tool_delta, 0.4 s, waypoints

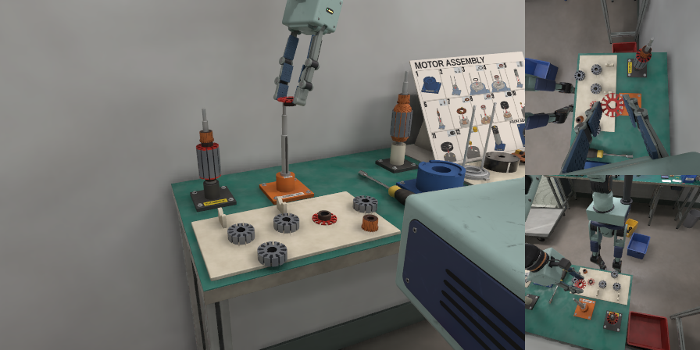R 52 124 723, -27 94 -20, -59 0 81, 47. Base. Camera 362, -1 38 92, 100 4 0

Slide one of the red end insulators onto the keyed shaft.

R476550486498500503490 B500500500
